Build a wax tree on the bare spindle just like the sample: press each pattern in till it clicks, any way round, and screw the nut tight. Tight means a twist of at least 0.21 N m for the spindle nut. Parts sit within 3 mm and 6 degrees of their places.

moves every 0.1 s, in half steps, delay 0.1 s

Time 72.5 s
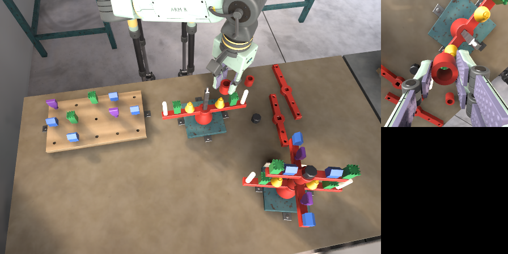C563 R521638356500600500429500571028e448611400

R467508509502512501500
R489504502
hold
hold
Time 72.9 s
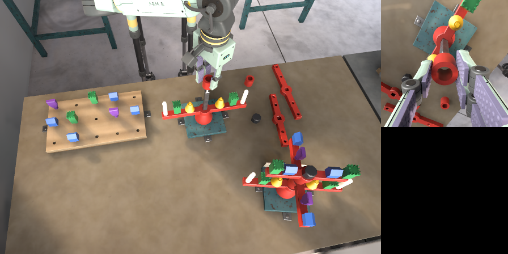C563 R515639358500600500435499576028e444612402

R498516499
R498530499498500499500
R500538500
R500542500e484516498
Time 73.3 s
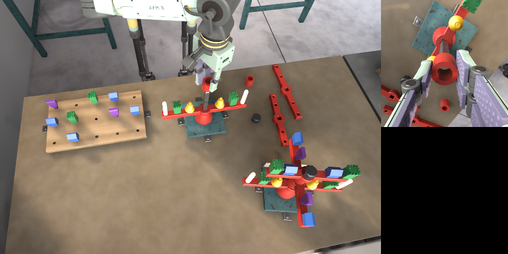C563 R515643358500600500435500576028e442615401

R500558500e482522495
R500574500e479534492
R500582500e479538492
R500578500e481536493
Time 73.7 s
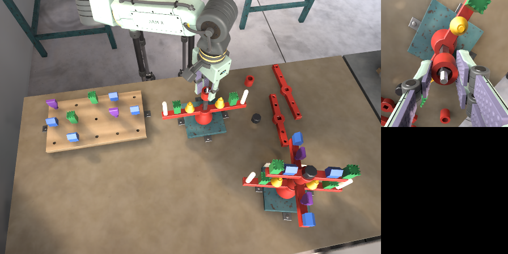C563 R515657358500600500435500576028e438621400

R500560500e487528495
R500540500e491518496
R500520500
hold
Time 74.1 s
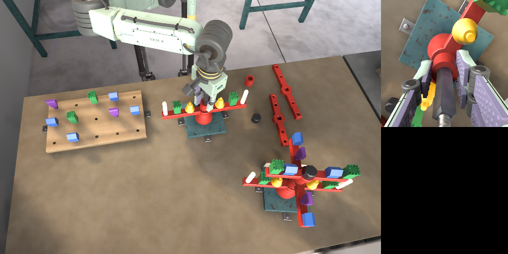C563 R515668358500600500435500576028e436625399

hold
R500502500500500500526
hold
hold
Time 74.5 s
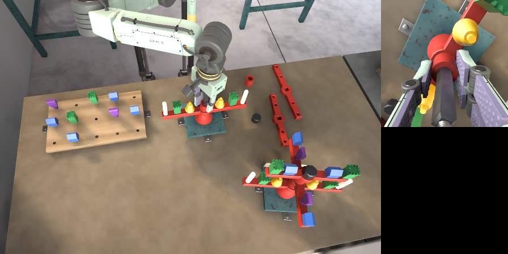C563 R515669358500600500435500576032e436625399

hold
hold
hold
R500496500
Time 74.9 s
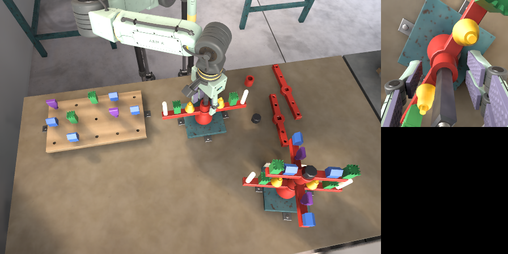C563 R515669358500600500435500576054e436625399

R502470501
R507442505500496500500
R529430526500486500500e527466502
R556436549500474500500e541464499
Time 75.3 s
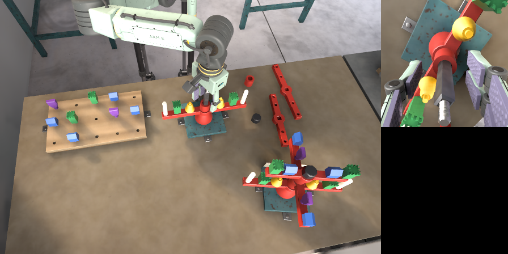C563 R516660359500600500433501574054e439621399

R583456568500462500500e553474490
R600482581500454500500e565486480
R608504580500452500500e577498474
R613520569500452500500e587506474
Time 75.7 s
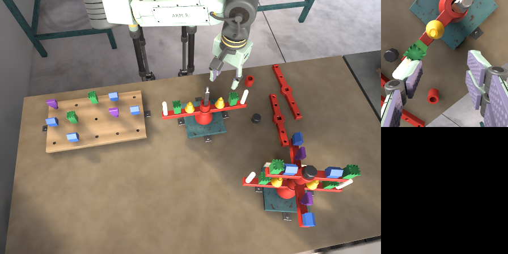C563 R534653374500600499414500552054e453617396

R616534555502452501500e598516473
R621544542503452499500e606524474
R623554526501454498500e609532480
R621562514499456497500e608538486
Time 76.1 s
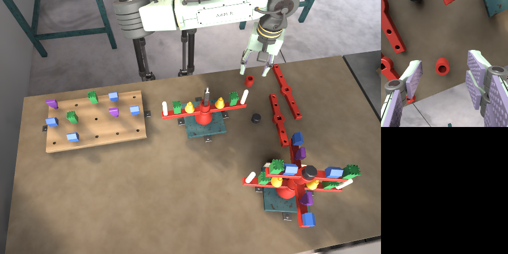C563 R560660385500600500402500518054e475621391

R618570505499458497500e608542492
R611572500499460497500e601540500
R592566499498468499500
R569556499499476497500
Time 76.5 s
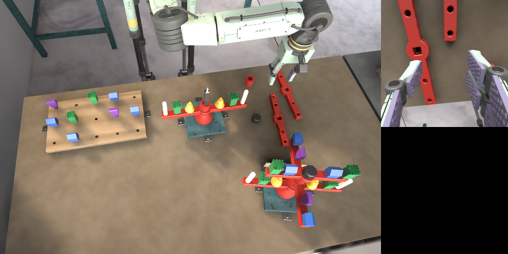C563 R584675387500600500401500488054e498630391

R537534497499486497500
R510512495
hold
hold
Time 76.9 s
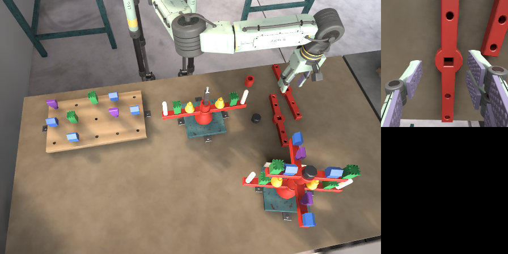C563 R591681387500600500402500479054e502633391

hold
hold
R496516499
R492530499
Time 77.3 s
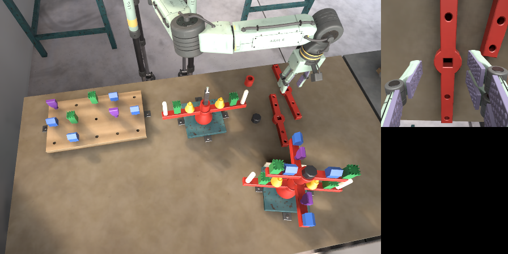C563 R591682387500600500402500479054e501634391

R494536500
R498532499
R500518500e496504499
hold
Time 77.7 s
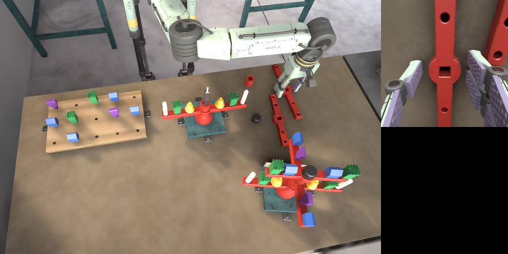C563 R590689386500600500402500479054e500637389

hold
R500500500
R500502500500500500460
R500500500500500500460
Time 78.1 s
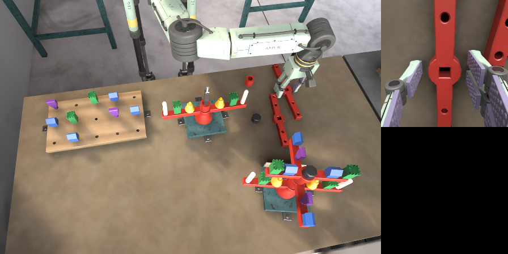C563 R590688386500600500402500479053e500636389

R500500500500500500460
R500500500500500500460
R500500500500500500460
hold
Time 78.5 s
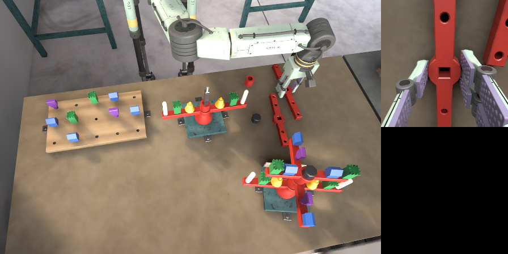C563 R590688386500600500402500479037e500636389

R500496500
R496472499
R491442496
R470412489e476456506
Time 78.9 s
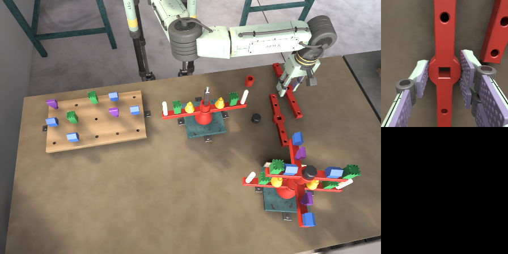C563 R589682386501600500402501479037e499634390

R448396480e459446506
R427396472e443450504
R414406467e433458502
R403418463e426464504
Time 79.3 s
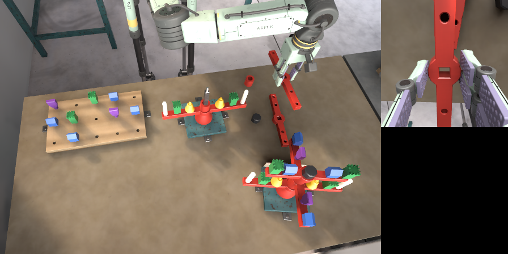C563 R575661381501600499402501479037e487624391

R395424460501502503500e422468507
R392434458e422476508
R386440456e417480511
R384454457e414490512
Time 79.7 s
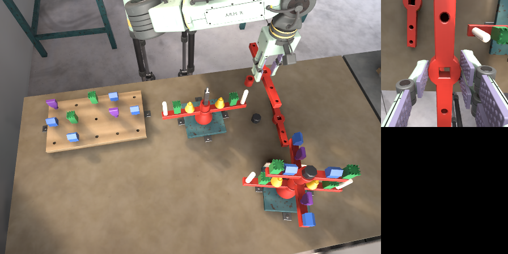C563 R554648373501600500402501480037e474619392

R379464453e413496514
R379478453500502500500e414502516
R379488453e418508518
R395498460e432512517
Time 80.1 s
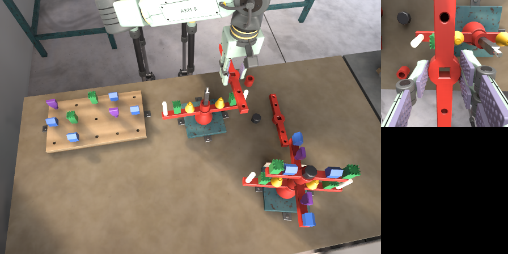C563 R525641362501600499402501481037e450618396

R423506471e451512511
R461508485
R487504495
hold
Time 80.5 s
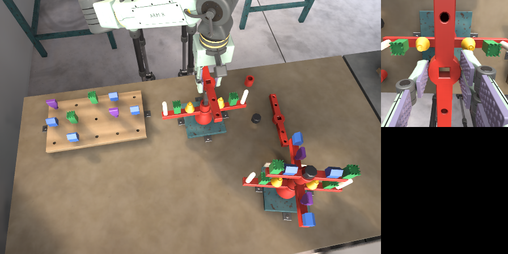C563 R515642358501600500402501481037e443620397

hold
R500514500499502502500e495490507
R500532500e487488512
R500542500e482500508
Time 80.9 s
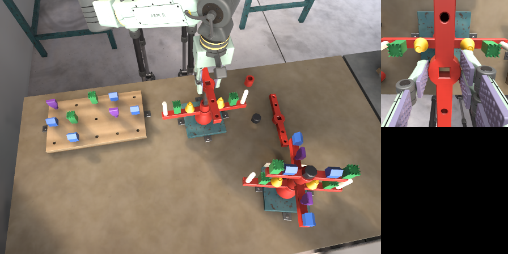C563 R515645358499600499402499482037e442619399

R500546500e483516500
R500560500e482528495
R500576500e481536493
R500564500e485532494
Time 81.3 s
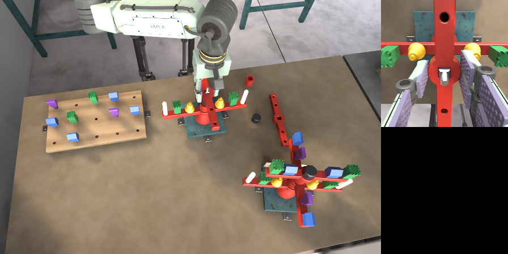C563 R515658358500600499402499482037e439624398

R500542500e488522498
R500518500
R500504500
hold
